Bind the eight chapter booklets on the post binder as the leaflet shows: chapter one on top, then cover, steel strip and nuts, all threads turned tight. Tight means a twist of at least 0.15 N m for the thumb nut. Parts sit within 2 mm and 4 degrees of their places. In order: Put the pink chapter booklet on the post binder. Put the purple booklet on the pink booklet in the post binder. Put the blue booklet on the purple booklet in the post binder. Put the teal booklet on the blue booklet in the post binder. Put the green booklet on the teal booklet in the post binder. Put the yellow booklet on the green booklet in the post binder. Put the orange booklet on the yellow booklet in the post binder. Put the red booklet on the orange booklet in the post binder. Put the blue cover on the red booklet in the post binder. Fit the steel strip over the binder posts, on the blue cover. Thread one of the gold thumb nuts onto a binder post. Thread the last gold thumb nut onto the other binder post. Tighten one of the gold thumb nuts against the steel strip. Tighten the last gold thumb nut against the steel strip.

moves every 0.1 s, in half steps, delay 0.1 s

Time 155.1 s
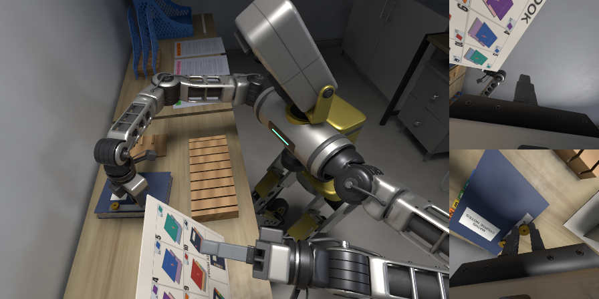C548 R427665351499600500581501442022e448614420 L484602291402498519494409458000e609614273

R500518500
R502518500
R500516500
R500514500e500500500
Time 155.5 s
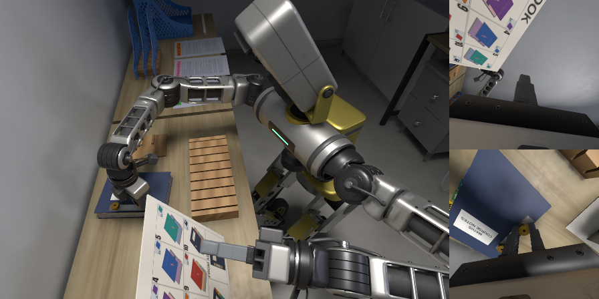C548 R427669351499600500581501442022e448616420 L484602291402498519494409458000e609614273

R500514500
hold
hold
hold
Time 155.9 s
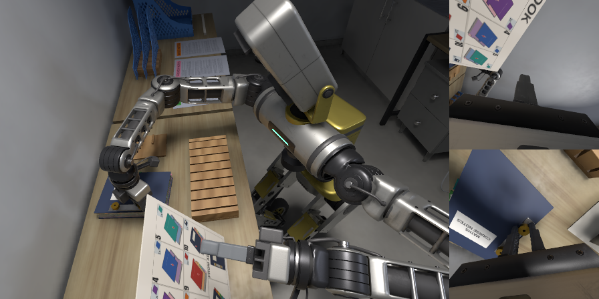C548 R427671351499600500581501442022e448616420 L484602291402498519494409458000e609614273

R500500500500544500500
R500500500500588500500
R500500500500606500500
R500500500500608500500
